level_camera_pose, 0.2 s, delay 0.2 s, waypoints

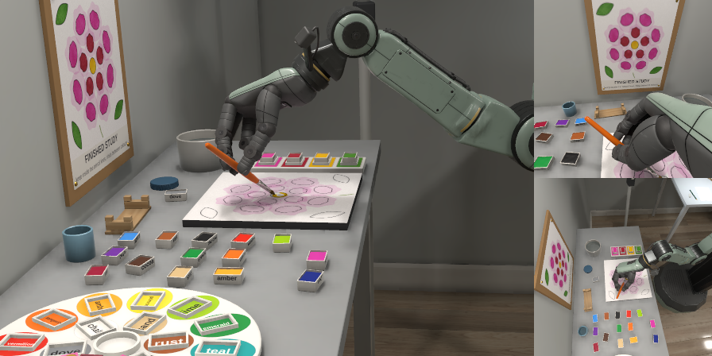R -62 335 1198, -31 83 -46, -82 1 57, 5, tips 20 43 149, 30 67 150, 8 68 150, -14 52 68. Camera 425, -2 29 96, 100 5 0
R485584550469583454418501557005t500500500i500500500m500500500r500500500

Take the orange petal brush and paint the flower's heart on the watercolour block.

R488584550469583454418502557000t504519494i498490496m499493497r500499500
